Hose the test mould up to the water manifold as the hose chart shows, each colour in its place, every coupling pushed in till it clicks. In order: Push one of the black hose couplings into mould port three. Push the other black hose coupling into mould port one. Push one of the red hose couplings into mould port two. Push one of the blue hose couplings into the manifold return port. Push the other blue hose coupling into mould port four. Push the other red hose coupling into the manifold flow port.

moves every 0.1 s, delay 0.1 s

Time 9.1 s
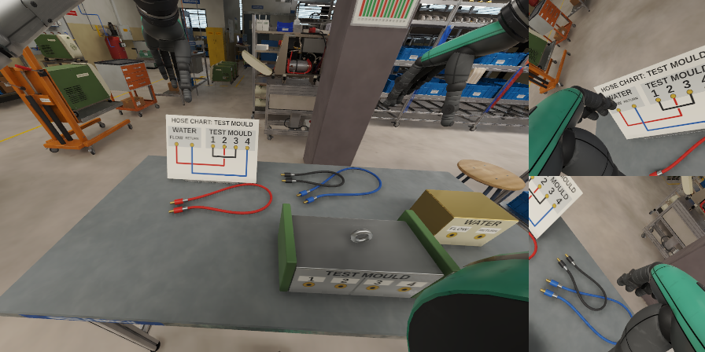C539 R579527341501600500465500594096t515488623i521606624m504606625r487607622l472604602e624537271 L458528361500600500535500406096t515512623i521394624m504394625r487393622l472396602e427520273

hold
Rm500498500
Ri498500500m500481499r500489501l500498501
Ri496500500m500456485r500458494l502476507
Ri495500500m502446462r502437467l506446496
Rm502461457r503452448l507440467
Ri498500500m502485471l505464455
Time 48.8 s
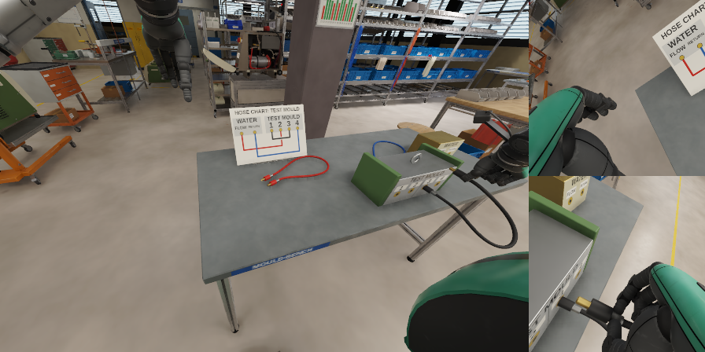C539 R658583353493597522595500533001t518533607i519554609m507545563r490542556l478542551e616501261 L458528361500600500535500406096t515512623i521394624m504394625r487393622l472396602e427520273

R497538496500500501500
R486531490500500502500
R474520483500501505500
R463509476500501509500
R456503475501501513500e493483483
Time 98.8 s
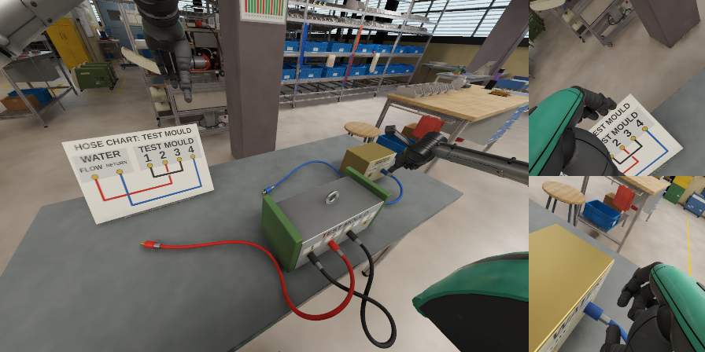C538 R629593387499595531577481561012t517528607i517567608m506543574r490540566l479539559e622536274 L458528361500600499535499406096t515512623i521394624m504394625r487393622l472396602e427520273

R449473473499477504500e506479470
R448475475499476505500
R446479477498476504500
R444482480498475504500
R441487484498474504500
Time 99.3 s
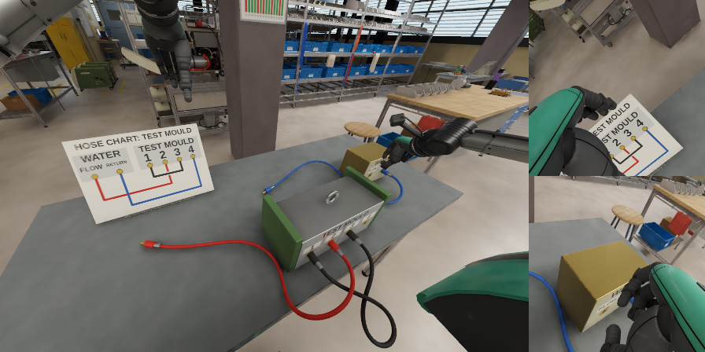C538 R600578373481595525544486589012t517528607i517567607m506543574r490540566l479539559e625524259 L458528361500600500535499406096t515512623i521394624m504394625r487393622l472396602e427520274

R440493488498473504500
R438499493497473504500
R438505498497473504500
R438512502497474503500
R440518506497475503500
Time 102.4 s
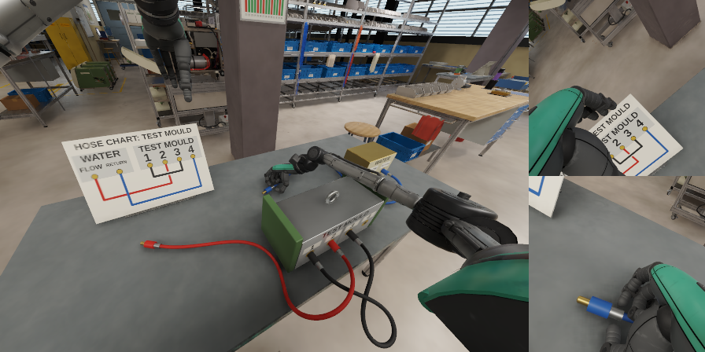C539 R515619379471592473433500574012t517528607i517567607m506543574r490540566l479539559e590566304 L458528361500600500535500406096t515512623i521394624m504394625r487393622l472396602e427520273

Rt500502500i500497500
Rt500504500i500495500
Rt500504500
Rt500503500i501495500
Rt500502500i501495500
Rt500502500i501495500
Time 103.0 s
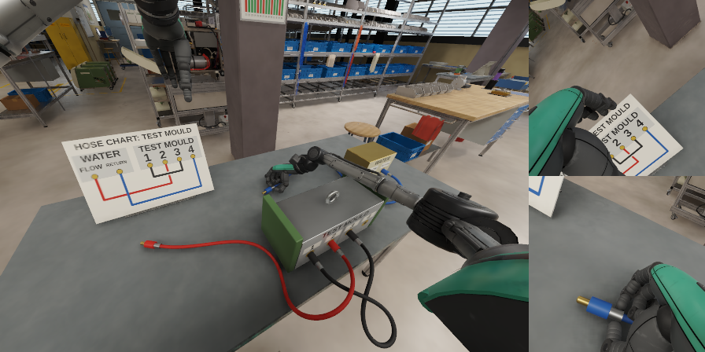C539 R515619379471592473433500574005t517532607i518561608m506543574r490540566l479539559e590566304 L458528361500600500535500406096t515512623i521394624m504394625r487393622l472396602e427520273

Rt500502500i500495500
Rt500503500i499500500
Rt501504497i501495497m500500499r500500499l500501499
Rt501510493i502489493m500500497r500500497l500500498
Rt502515491i504484490l501500497
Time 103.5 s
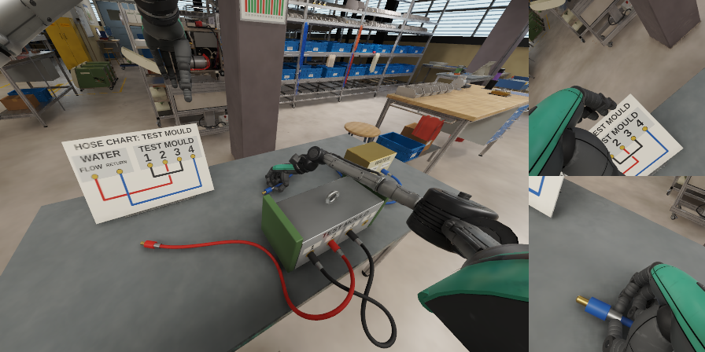C539 R515619379471592473433500574001t518534606i518557608m506543573r490540565l479539559e590566304 L458528361500600500535500406096t515512623i521394624m504394625r487393622l472396602e427520273

Ri503485490m500500497r500500497l501500497
Rt502513494i503487493m500500497r500500497
Rt501508496i502491496m500500497r500500497l500500498
Rm500500497r500500497l500500498
Rm500500497r500500497l500501498
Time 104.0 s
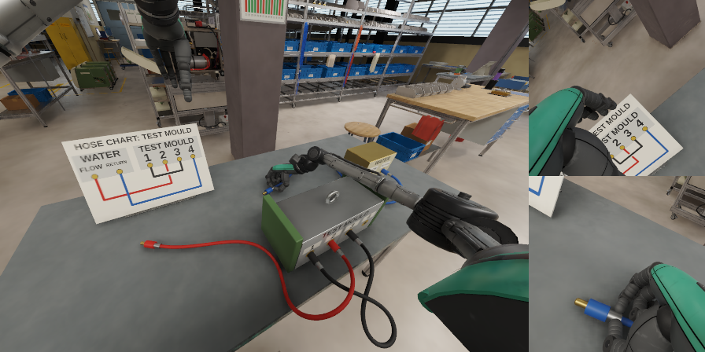C539 R515619379471592473433500574001t518534606i519556608m506543568r490540561l479539555e590566304 L458528361500600500535500406096t515512623i521394624m504394625r487393622l472396602e427520273

Rm500500497r500501497l500501498
hold
R499500501m500501497l500501498
Rr499501499
hold
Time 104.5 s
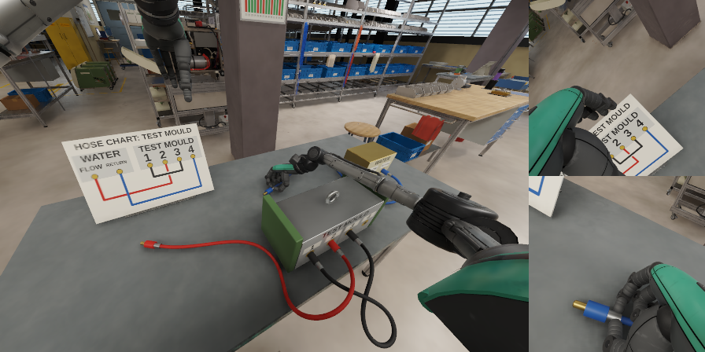C539 R515619379471592473433500574001t518534606i520556609m506544564r490541557l478541552e590566304 L458528361500600500535500406096t515512623i521394624m504394625r487393622l472396602e427520273

hold
R501494499500501500500r500501499l500501500
R502486499500502500500
R509473498500504500500
R518464495500507500500
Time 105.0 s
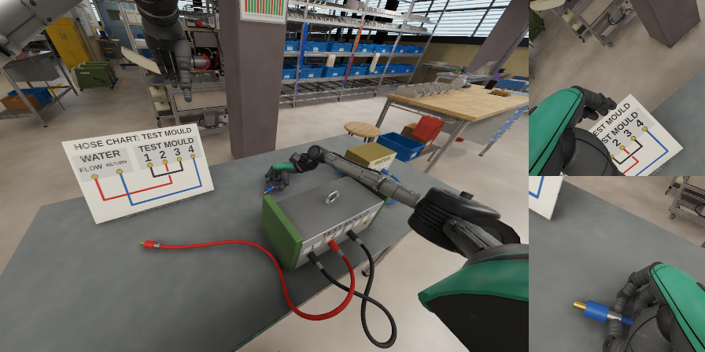C539 R516616379470592474434500575001t518534606i520556609m506545563r490542556l478542551e593564303 L458528361500600500535499406096t515512623i521394624m504394625r487393622l472396602e427520273

R530457492500511500500t501509495i501490494r500501500
R538456489500514500500t501511494i501489493
R544456489499515500500t502513493i502487492
R545457488499515500500t502515492i503486491
R546458488499515500500t502516491i504484490
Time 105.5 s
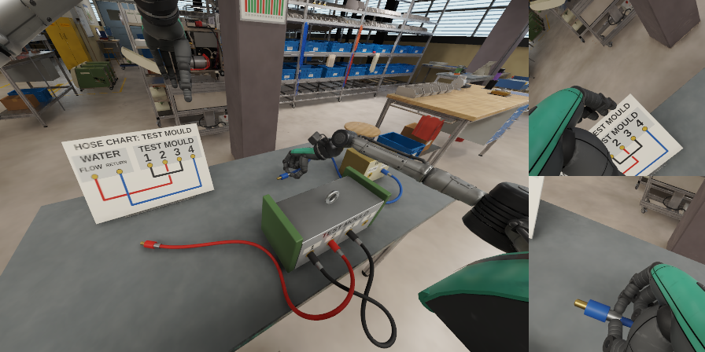C539 R533594375466592482453500588001t518534606i518556609m506545563r490543556l478542551e611550291 L458528361500600500535499406096t515512623i521394624m504394625r487393622l472396602e427520273

R546458488499515500500t502518490i504483489
R547459488499516500500
R548459488499516500500i504483488m500501500
R549461487499516500500i504482488
R549461487499516500500e512474464
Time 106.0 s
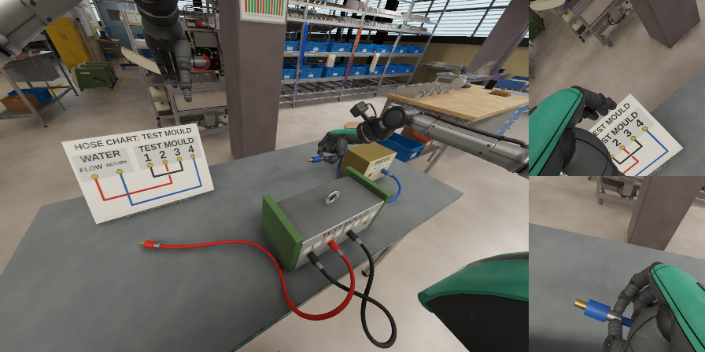C539 R557573369462592492480500598001t517535607i518556609m506545563r490543556l478542551e623534273 L458528361500600499535499406096t515512623i521394624m504394625r487393622l472396602e427520273

R550463487500517500500e509480465
R550464487500517500500e507483465
R552466487499517499500
R552467487499518499500
R552468487500518500500t502515492i503486490r500500499l500500499
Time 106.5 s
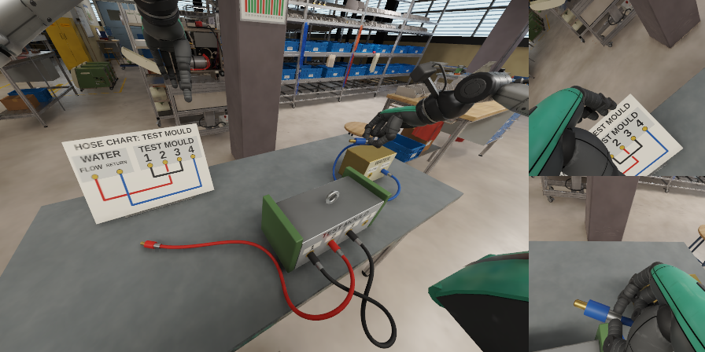C538 R583555363461592504510500599001t517534607i518556609m506545563r490543556l478542551e626524255 L458528361500600500535499406096t515512623i521394624m504394625r487393622l472396602e427520273

R553470487500518500500t502513494i503487492m500500499
R551471487499518500500t501509495i502490494
R547474488499517499500t501510495
R535481491500513499500t501512493i502488492
R522488494500509499500t501509495i502490494
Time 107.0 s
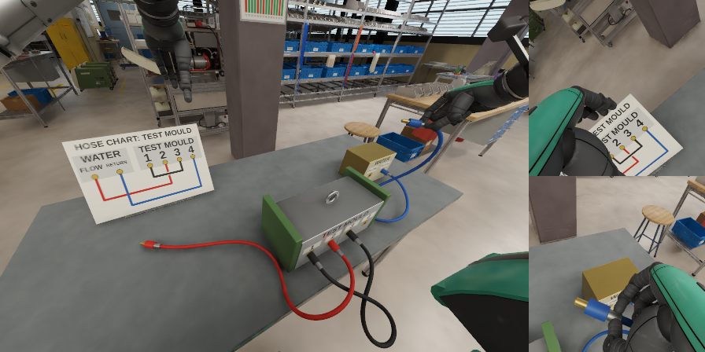C538 R609540356464592516541500591001t518535607i519556609m506545562r490543555l478542550e625519244 L458528361500600500535500406096t515512623i521394624m504394625r487393622l472396602e427520273

R510494497t501511494i499489492m500500501
Rt502513493i497488492
Rt503515492i501485490
Rt503517490i503484489
Rt504519489i504482487
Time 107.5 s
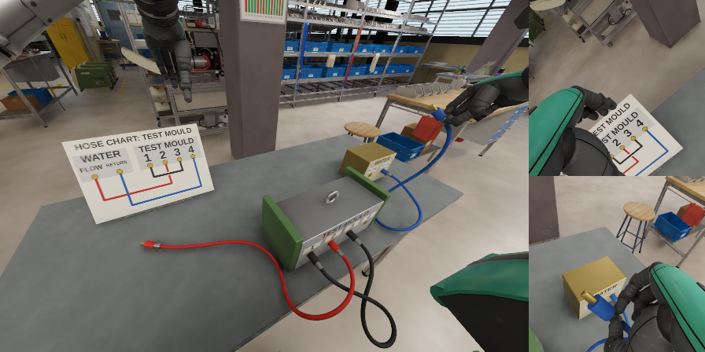C538 R613538355465592518546500589002t516534607i519557610m506545563r490543555l478542550e625518243 L458528361500600500535499406096t515512623i521394624m504394625r487393622l472396602e427520273

hold
B498502494
B493508479
B487515461
B483521448
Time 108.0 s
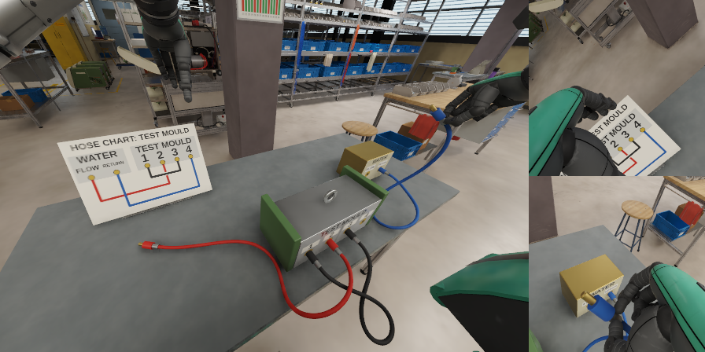C539 R613539355465592517546501589002t516534607i518557610m506545563r490543555l478542550e625518239 L458529361500600499535499406096t515512623i521394624m504394625r487393622l472396602e428520272

Rt503517490i504483489 B483522445
Rt502513493i502488492m500500499 B485519452
Rt502511494i502489493 B490512468
Rt502513493i500487492
Rt503515492i499486491
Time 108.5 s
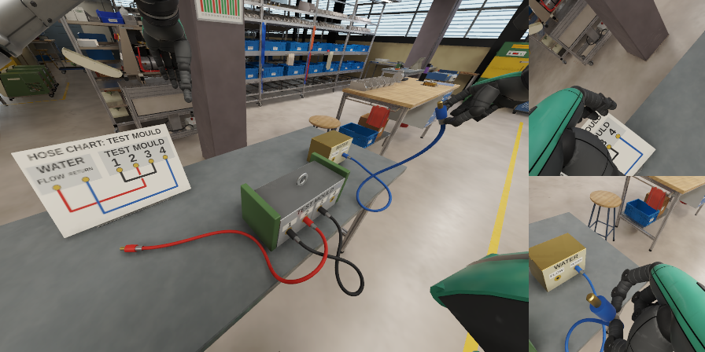C538 R613538356465592518546499589001t516534607i522556609m506545562r490543555l478542550e626518245 L458528361500600500535500406096t515512623i521394624m504394625r487393622l472396602e428520275

Rt502512494i502489493
Rt502510495i502491494
hold
Rm500500501
hold
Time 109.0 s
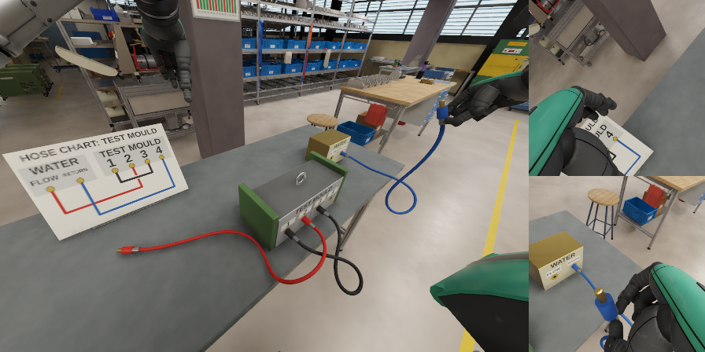C538 R613538355465592518546500589001t516534607i518556609m506545562r490543555l478542550e625518243 L458528361500600500535500406096t515512623i521394624m504394625r487393622l472396602e427520274

hold
hold
hold
hold
hold
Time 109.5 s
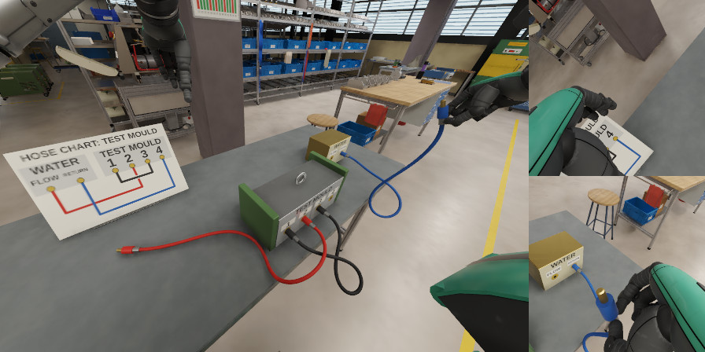C539 R613538355465592518546500589001t516534607i519556609m506545563r490543555l478542550e625518243 L458528361500600500535499406096t515512623i521394624m504394625r487393622l472396602e427520273

hold
hold
hold
hold
hold
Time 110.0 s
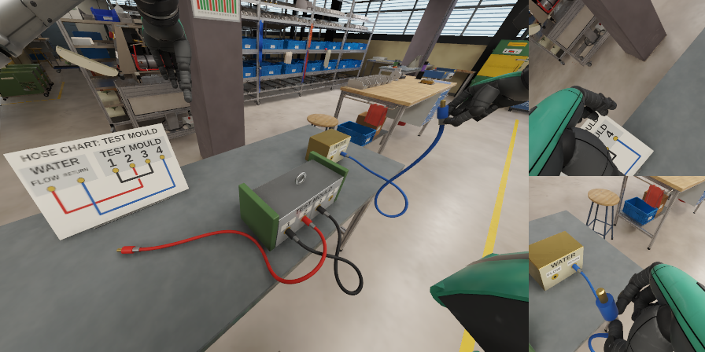C539 R613538355465592518546500589001t516534607i519556609m506545563r490543555l478542550e625518243 L458528361500600500535499406096t515512623i521394624m504394625r487393622l472396602e427520273

hold
hold
hold
Rt501510494
hold
